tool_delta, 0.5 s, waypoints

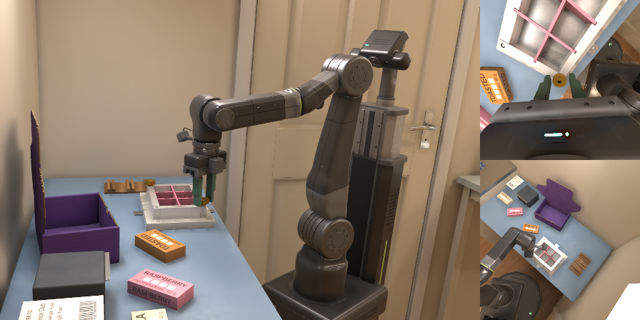R -62 419 1142, 0 100 0, 60 0 80, 36. Base. Camera 487, 2 26 96, 100 -7 0

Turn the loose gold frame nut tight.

R500500500499500373500 B500500500
